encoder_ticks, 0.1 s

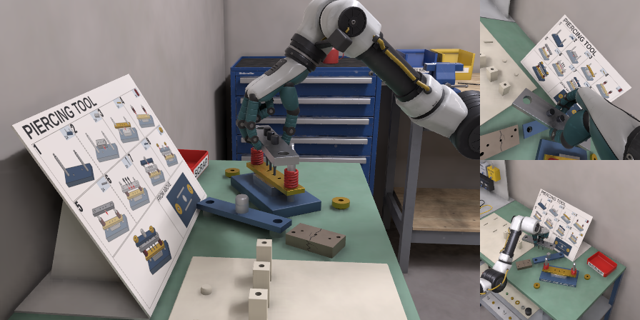R joints 66 28 69 17 -95 1, 634 -473 1034, -1 0 -100, 97 -24 -1, 34, tips 15 21 125, 23 70 126, 6 70 126, -10 42 56, -22 42 51. Torso joints 284. Base. Camera 1011 234 1263, -39 -87 -31, -91 42 -2
2795,2362,2833,2238,971,2056,34,15,21,125,23,70,126,6,70,126,-10,42,56,-22,42,51,284,0,0,2048

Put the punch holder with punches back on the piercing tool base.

2781,2452,2834,2349,970,1995,19,18,56,112,21,52,120,5,52,118,-11,42,57,-21,42,51,284,0,0,2048
